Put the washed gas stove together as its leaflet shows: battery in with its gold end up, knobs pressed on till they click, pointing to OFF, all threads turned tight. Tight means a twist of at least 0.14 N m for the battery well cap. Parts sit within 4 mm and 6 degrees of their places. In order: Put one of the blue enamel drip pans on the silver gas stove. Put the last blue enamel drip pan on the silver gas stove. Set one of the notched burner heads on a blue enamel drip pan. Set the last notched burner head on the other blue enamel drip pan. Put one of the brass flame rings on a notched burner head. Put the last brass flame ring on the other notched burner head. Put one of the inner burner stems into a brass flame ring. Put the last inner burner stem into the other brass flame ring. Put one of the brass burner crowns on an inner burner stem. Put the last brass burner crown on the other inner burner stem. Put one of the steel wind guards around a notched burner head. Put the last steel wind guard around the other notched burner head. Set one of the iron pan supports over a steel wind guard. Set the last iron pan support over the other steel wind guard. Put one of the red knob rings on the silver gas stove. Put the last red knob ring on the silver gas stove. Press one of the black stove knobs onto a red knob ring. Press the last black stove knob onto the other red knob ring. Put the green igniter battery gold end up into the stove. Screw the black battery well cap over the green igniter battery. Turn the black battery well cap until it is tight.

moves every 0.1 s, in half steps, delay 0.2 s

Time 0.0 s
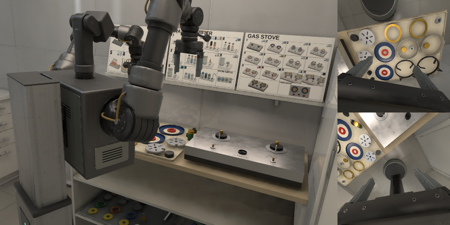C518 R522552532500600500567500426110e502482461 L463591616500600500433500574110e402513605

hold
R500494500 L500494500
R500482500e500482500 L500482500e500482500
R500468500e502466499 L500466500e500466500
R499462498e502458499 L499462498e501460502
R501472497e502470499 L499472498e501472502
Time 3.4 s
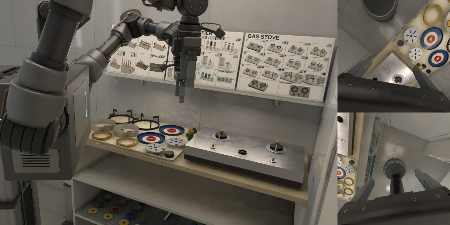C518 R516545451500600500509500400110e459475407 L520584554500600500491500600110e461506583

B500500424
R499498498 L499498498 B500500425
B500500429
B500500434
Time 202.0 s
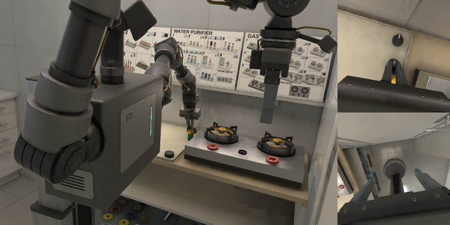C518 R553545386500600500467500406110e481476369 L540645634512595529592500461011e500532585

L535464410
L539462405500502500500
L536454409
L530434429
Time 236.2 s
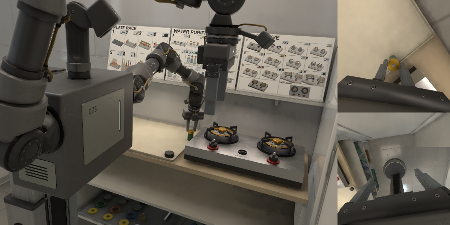C518 R529545395500600500467500406110e456476378 L540646623496598517598500521032e495541593

L513416432500508500500
L515408428498508501500
L518404429498508501500
L520406428498508501500
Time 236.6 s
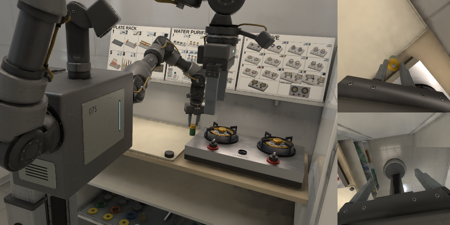C518 R529545395500600500467500406110e456476378 L542634614497598518598500517032e493532591

L522406427500510500500
L523412426500510500500
L529434415498512501500
L536462404498514501500
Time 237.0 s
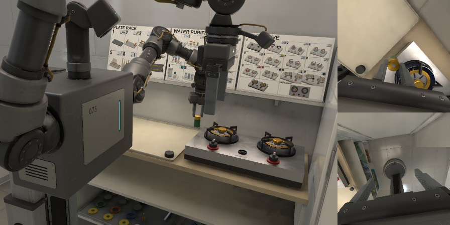C518 R529545395500600500467500406110e456476378 L546614599498598518599500511032e491519585

L545484396498516501500
L553496394499516498500
L559500395499518498500e568484455
L564500397500520500500
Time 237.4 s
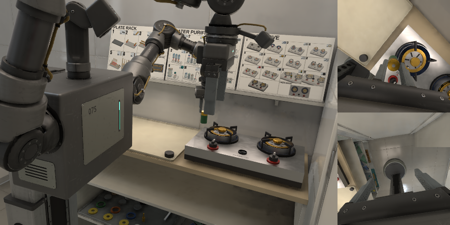C518 R529545395500600500467500406110e456476378 L553607583499598518600500503032e497516581

L572504402498520501500
L578512405497520499500
L584524418499520498500
L589532426499520498500
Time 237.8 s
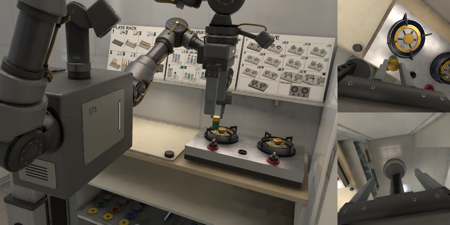C518 R529545395500600500467500406110e456476378 L565607564501598518599500490032e512512571

L593536438499520498500
L592532448499520498500
L575524462499516498500
L551516479499510498500
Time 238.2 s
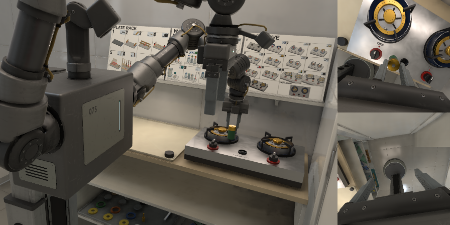C518 R529545395500600500467500406110e456476378 L582613549504598517597500477032e528514557

L525508492
hold
hold
hold
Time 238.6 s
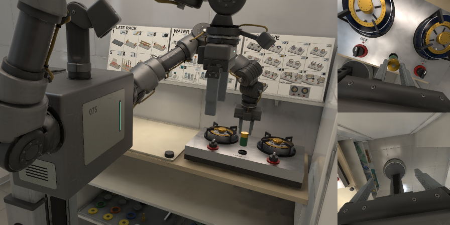C518 R529545394500600500467500406110e456476378 L593617544505599516595500469032e537517549

hold
L500510500
L500524500
L500536500
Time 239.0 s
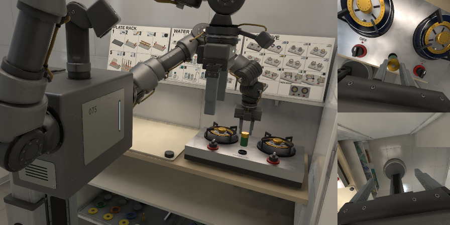C518 R529545395500600500467500406110e456476378 L593617544506598516595500469032e537517549

L500538500
L500530500
L500520500
L499510498
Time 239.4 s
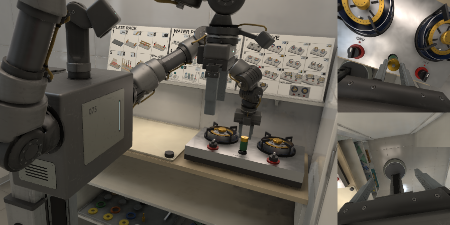C518 R529545395500600500467500406110e456476378 L593623544506598516595500470032e539521549

hold
hold
hold
L500508500
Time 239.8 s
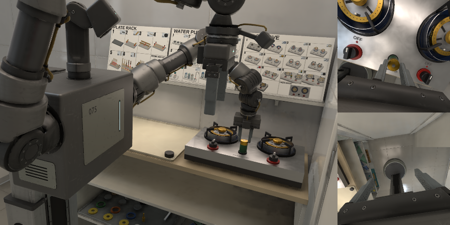C518 R529545395500600500467500406110e456476378 L593626544506598516595500469032e540522549

L500518500
L500530500
L500534500
L500538500
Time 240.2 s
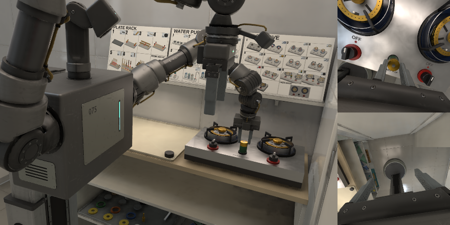C518 R529545395500600500467500406110e456476378 L593628544506598516595500469032e540523549

L500536500
L499528498
L499518498
L499510498
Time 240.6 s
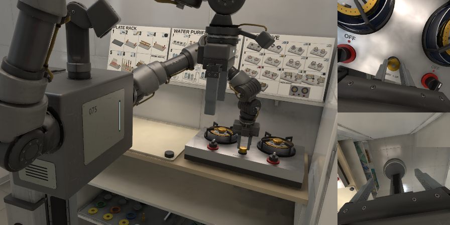C518 R529545395500600500467500406110e456476378 L593636544506598516595500470032e543528549

hold
hold
hold
L500498500500500500510
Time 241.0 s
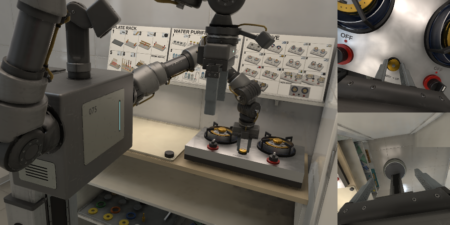C518 R529545395500600500467500406110e456476378 L593638544506598516595500470032e543529549

hold
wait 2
L497498499
L496484500500498500500
L492466502500496500516
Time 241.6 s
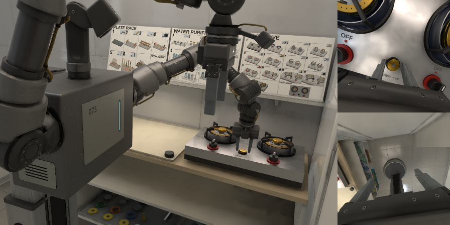C518 R529545395500600500467500406110e456476378 L593637544506598516595500470042e543529549

L478454506498484501500
L461452512498472501500
L446460516498462501500
L439470518497458502500
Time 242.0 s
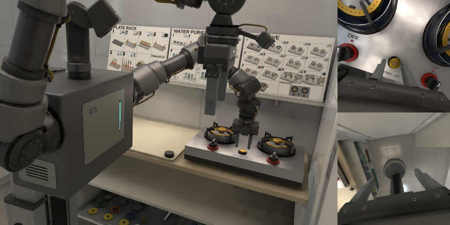C518 R529545395500600500467500406110e456476378 L592632544505599516596500473048e541526551

L439480518497458502500
L439486518496456500500
L440492517497456499500
L439496518496456500500
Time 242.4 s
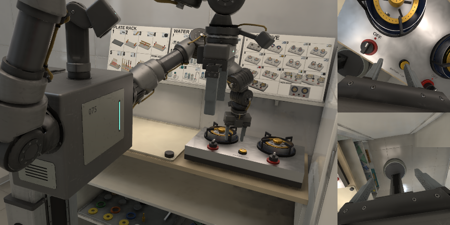C518 R529545395500600500467500406110e456476378 L580626547500599515600500500058e533522559

L439498518496458500500
L438498516496456500500
L438500516497456499500
L440500517497456499500
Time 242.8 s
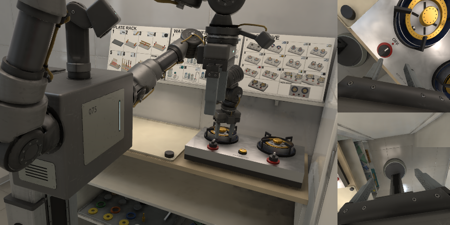C518 R529545395500600500467500406110e456476378 L567625551497599511595499532058e522525571

L440500517497458499500e453516542
L440500517497458499500e452502533
L440502517497458499500e448504533
L439506518497456499500e445514537
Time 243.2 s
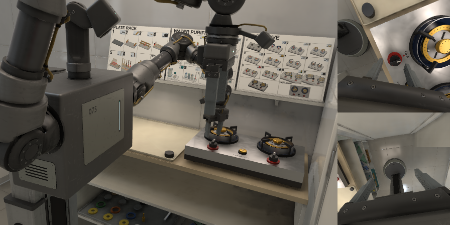C518 R529545395500600500467500406110e456476378 L557625554495600508583499556058e515528579

L439512515497456499500
L440516517499458498500
L440520517499458498500
L440520517499456498500
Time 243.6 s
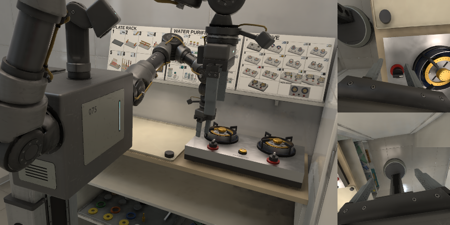C518 R529545395500600500467500406110e456476378 L545626557495600504563500577058e504530586

L439522518498456497500
L440522517498456497500
L440524517498456497500
L440528517499456498500
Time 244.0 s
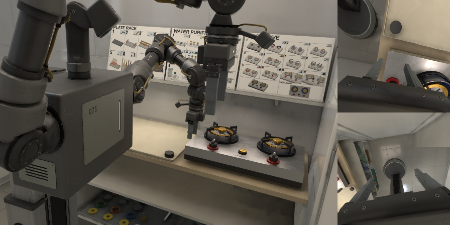C518 R529545395500600500467500406110e456476378 L534630560496600502539500592058e494530590

L441540519501458497500
L441550519501458497500
L443560518500458496500
L445564517500460496500
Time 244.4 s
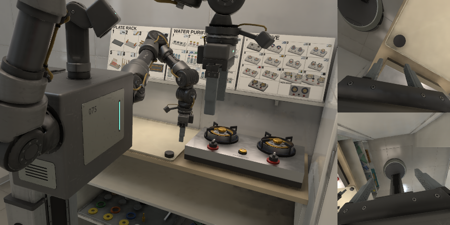C518 R529545395500600500467500406110e456476378 L522636563497600500510500599058e485528591

L455556515501468497500
L471540510499478498500
L486520504
L494506501500496500500
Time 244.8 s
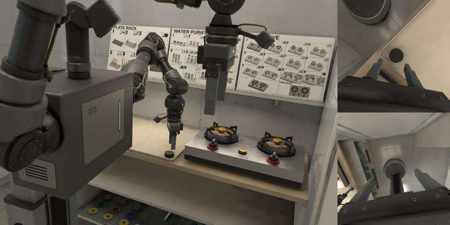C518 R529545395500600500467500406110e456476378 L512648567500600500484500599058e482531593

L499500498
hold
hold
hold
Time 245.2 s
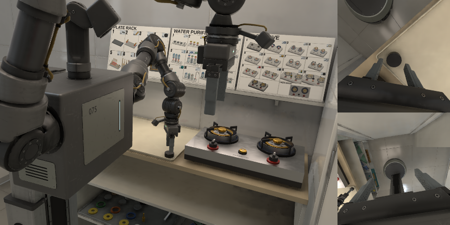C518 R529545395500600500467500406110e456476378 L510650567500600500479500598058e482532593

L500508500
L498518501
L499532503
L499538503
L501536502
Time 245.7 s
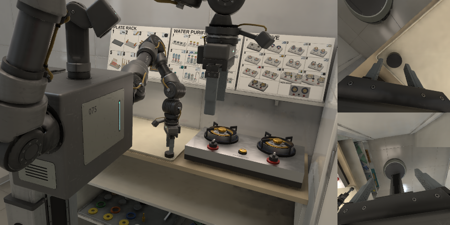C518 R529545395500600500467500406110e456476378 L510653567500600500479500598058e483534594

L500524500
L500512500
hold
hold
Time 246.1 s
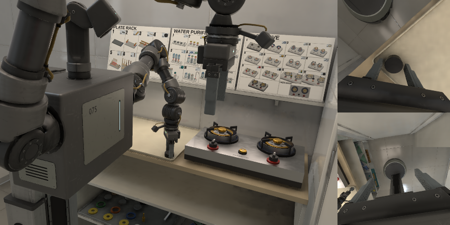C518 R529545395500600500467500406110e456476378 L510659568500600500479500598058e486538595

L500500500500500500478
hold
hold
L499500498
